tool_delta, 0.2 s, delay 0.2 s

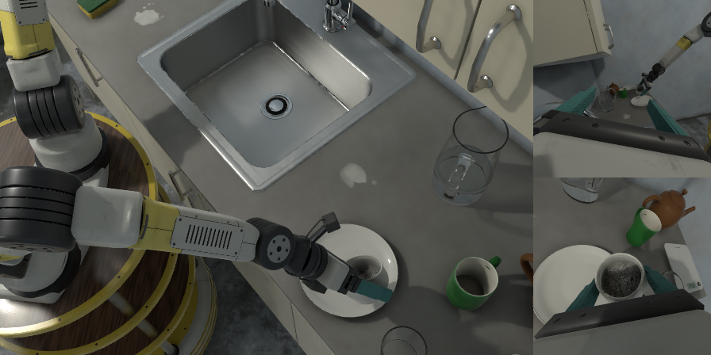R 99 1048 347, 67 74 -2, 55 -51 -66, 89. L -146 789 941, 56 7 -82, -77 40 -49, 110. Camera 2046, -7 87 48, 100 9 0

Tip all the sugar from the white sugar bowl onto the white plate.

R500500499500500485490 L500500500500500500500
